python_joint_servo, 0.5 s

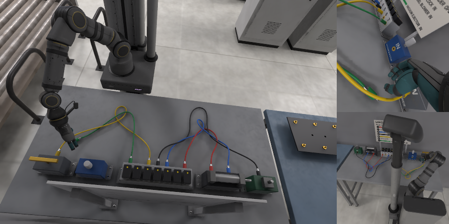R joints 49 36 33 98 21 27 -80, 547 -115 55, 8 -10 -99, 82 57 0, 19, tips 13 25 103, 20 56 105, 5 57 104. Torso joints 538. Base. Camera 805 241 825, -52 6 -85, -6 99 11
arm.servo_j([0.864, 0.628, 0.582, 1.712, 0.374, 0.472, -1.399])
arm.gripper.move(0.019)
arm.move_thumb(0.013, 0.025, 0.103)
arm.move_index(0.020, 0.056, 0.105)
arm.move_middle(0.005, 0.057, 0.104)
torso.move(0.538)
base.move(0.000, 0.000, 0.000)

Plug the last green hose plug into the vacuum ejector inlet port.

arm.servo_j([0.950, 0.644, 0.637, 1.813, 0.400, 0.394, -1.486])
arm.gripper.move(0.022)
arm.move_thumb(0.012, 0.022, 0.105)
arm.move_index(0.020, 0.056, 0.106)
arm.move_middle(0.005, 0.057, 0.105)
